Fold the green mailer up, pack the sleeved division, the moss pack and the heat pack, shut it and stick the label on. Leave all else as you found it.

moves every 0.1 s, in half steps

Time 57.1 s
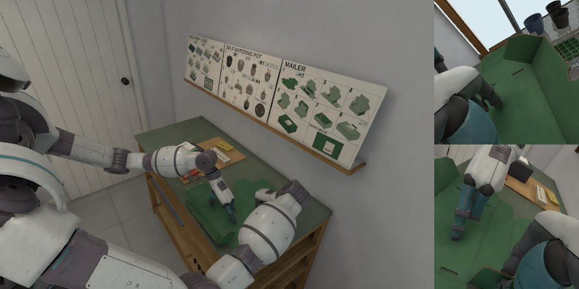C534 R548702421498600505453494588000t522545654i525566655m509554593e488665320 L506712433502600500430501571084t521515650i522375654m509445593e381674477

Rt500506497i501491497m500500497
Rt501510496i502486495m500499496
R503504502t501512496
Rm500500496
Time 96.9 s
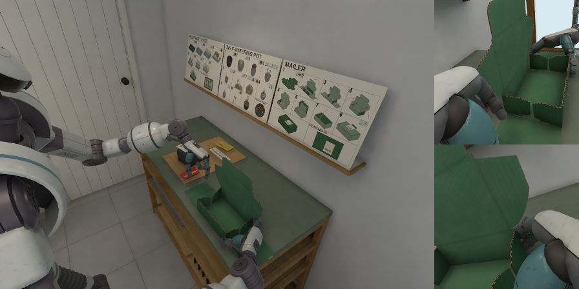C534 R521709406456553573583492556119t520483649i529641645m506637653e441686273 L476691473497593464404508528039t521483653i521401655m509446593e345671492

L501524510515526476500
L502522508513526475500
L501524510513526475500
L501524510515524474500
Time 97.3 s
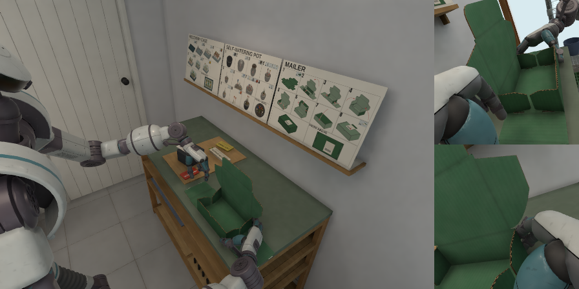C534 R521709406456553573583492556119t520483649i529641645m506637653e441686273 L477696475508596474414520547039t521483653i521401655m509446593e343672491

L501526510515524474500
L500526507513524475500
L501530506510520480500
L502536504507514485500
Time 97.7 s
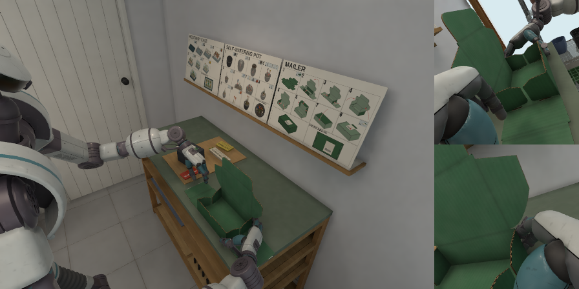C534 R521709406456553573583492556119t520483649i529641645m506637653e441686273 L477702477520596480426528561039t521483653i521401655m509446593e341674489

L503540499505508492500
L505540496
L503532495
L502522497500500500500
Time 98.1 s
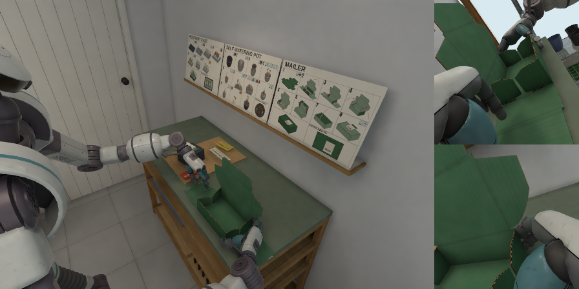C534 R521709406456553573583492556119t520483649i529641645m506637653e441686273 L478709476522596481428529563039t521483653i521401655m509446593e341676486

hold
hold
L500508500
hold
L501506498
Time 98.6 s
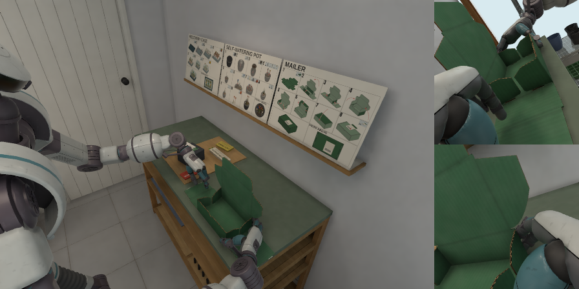C534 R521709406456553573583492556119t520483649i529641645m506637653e441686273 L478709476522596482428529563039t522482653i521401655m509446593e341676486

L505506489
L506504480498498499500t500501501
L508504477498496499500
L506502480
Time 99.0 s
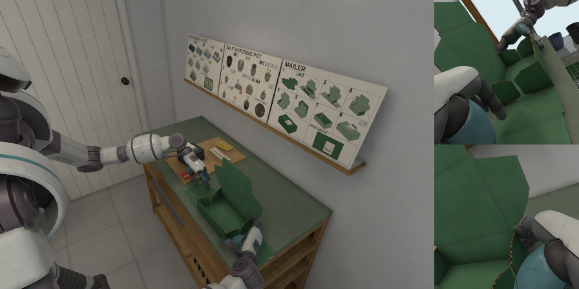C534 R521709406456553573583491556119t519483649i529641645m506637653e441686273 L479708474522596482427528562044t518487653i521401655m509446593e341677486

L504496486
L502486489t504495500
L505468489497498498500t505493500
L509456487t505491500
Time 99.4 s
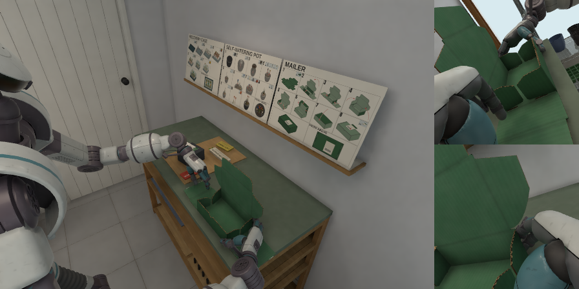C534 R521709406456553573582492556119t518482648i529641645m506636653e441686273 L480704472522596482427529562048t519491653i521401655m509446593e341677486

L515452476t506488500
L519456470t506486500
Rt503519504m500482502 L517462473497500498500t506484499
L506470490494500494500t502492499
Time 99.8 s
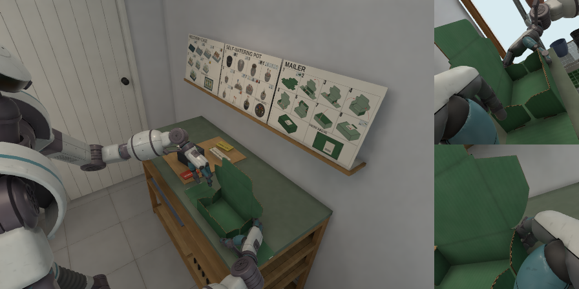C534 R521709406456553573582492556119t520483648i530641645m506636653e441686273 L483696467523596481427530562034t524478653i521401655m509446593e345676487

L485472519489500488500t498502500
Rt498519504 L467480543483500482500t497506501
L457504556479500477500
L457526556479500474500t499503500
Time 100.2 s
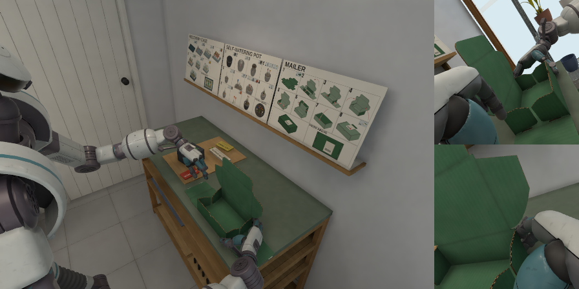C534 R521709406456553573583492556119t520483648i530641645m506636653e441686273 L477694475535589471432546557039t522483654i521401655m509446593e337677486

L466550545477500473500
L478560531477500476500
L489558514483500482500
L495542504490500489500
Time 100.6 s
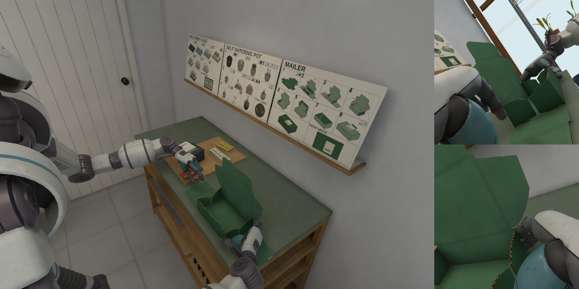C534 R521709406456553573583492556119t520483648i530641645m506636653e441687273 L473704480548578460441563550040t522484653i521401655m509446593e332684476

L499522502496500495500
hold
hold
hold
L506504494510500511500
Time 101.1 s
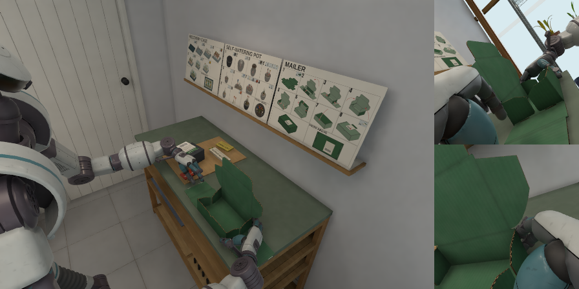C534 R521709406456553573583492556119t520483648i529641645m506636653e441686273 L473705480549577459441564550040t522484653i521401655m509446593e332685474

L512508489518500521500
L515510484523500527500
L514512485523500527500
L513514487521500526500
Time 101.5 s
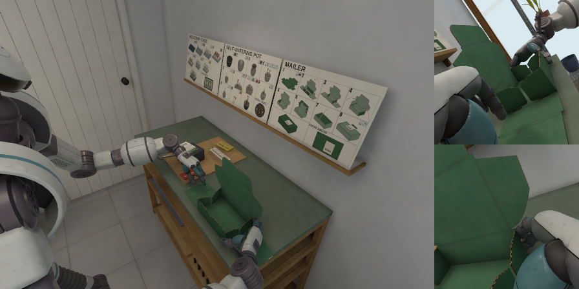C534 R521709406456553573583492556119t520483648i529641645m506636653e441686273 L475707478535589471432546557039t521482653i521401655m509446593e334680482

L513514487519498522500
L509512489515500517500
L507510493510500511500t500502500
L503508495t501502500
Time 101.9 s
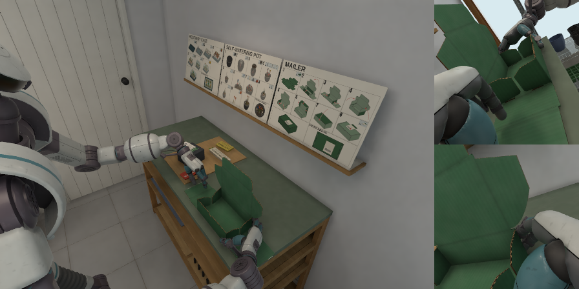C534 R521709406456553573583491556119t520483648i530641645m506636653e441686273 L476709477523596482427529562039t521482653i521401655m509446593e338676486

hold
L501506498
Lt502502501
L502506497
L508506488
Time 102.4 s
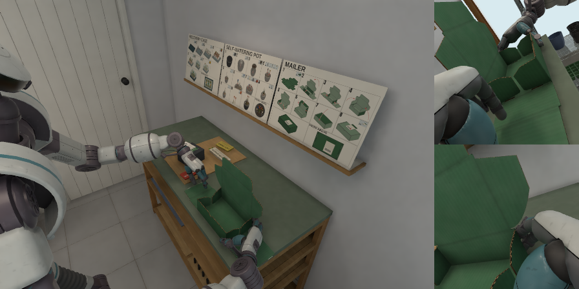C534 R521709406456553573583491556119t520483648i530641645m506636653e441686273 L477709477522596482427528562039t521483653i521401655m509446593e339676487

L513506480
L516506475t502501500
L515504476
L511500483t503498500
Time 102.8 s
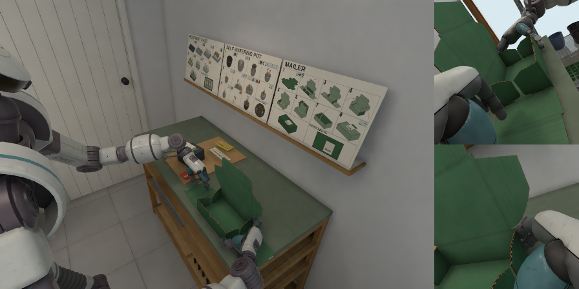C534 R521709406456553573583491556119t519483648i530641645m506637653e441686273 L479708473522596483427528562045t520488653i521401655m509446593e341677486

L508494488t503495500
L506480490t504492500
L508466488t504490500
L513456480t504488500
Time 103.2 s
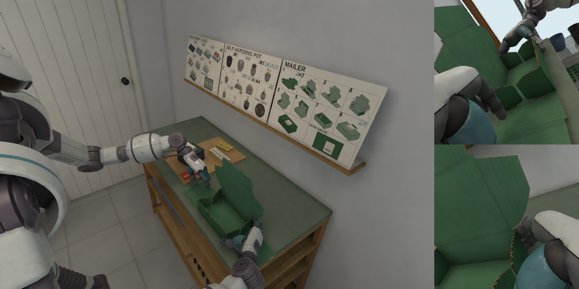C534 R522709406456553573583492556119t518483648i529641645m506637653e441686273 L480705472522596482427528562048t520492653i521401655m509446593e342677486

L517454473t504486500
L517456473497500498500t503485500
L508462488494500494500t499499500
L489468514490500489500t498504500
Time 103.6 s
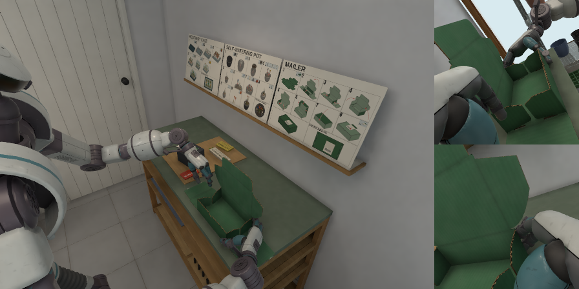C534 R521709406456553573583492556119t519483648i530641645m506637653e441686273 L483696467524595481427531561035t524478653i521401655m509446593e345676487

L471476538486500484500t498505500
L459496557481500478500
L458520558476500475500
L464548548474500474500
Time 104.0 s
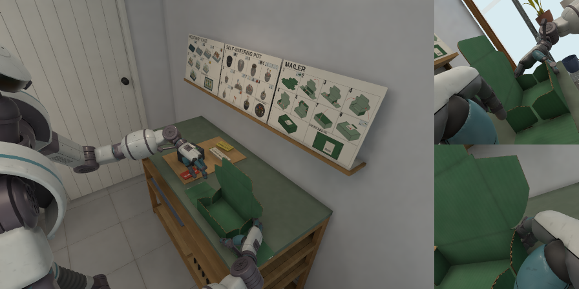C534 R521709406456553573583492556119t519483648i530641645m506637653e441686273 L476694476537588470433547557039t522483653i521401655m509446593e335678485

L475560531477500473500
L486560515482500479500
L494544506490500486500
L501524503
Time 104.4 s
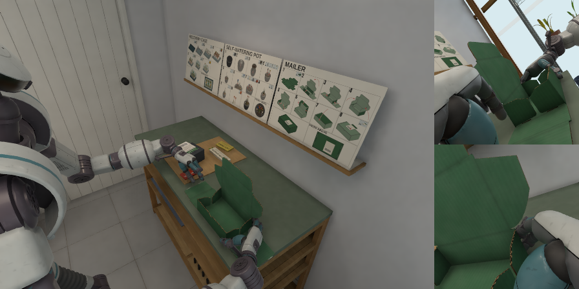C534 R521709406456553573583492556119t519483648i530641645m506636653e441686273 L473704480549577459441564550039t522483653i521401655m509446593e332685475

L500512500498500499500
hold
hold
L506504494509500513500
